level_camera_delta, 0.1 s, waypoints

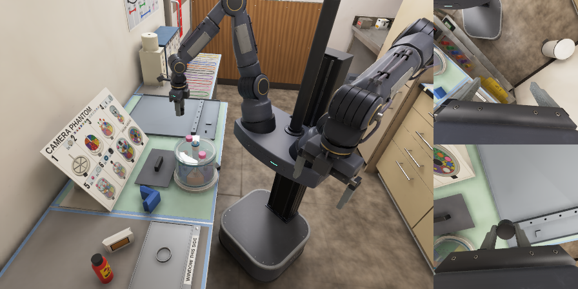R -146 619 992, 0 100 1, 27 0 96, 37. L 262 451 399, 0 100 0, 64 0 -77, 110. Base. Camera 758, 2 63 77, 100 -4 0

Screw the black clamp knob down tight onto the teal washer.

R551448365499424499464 L500500501500500500500 B499500500
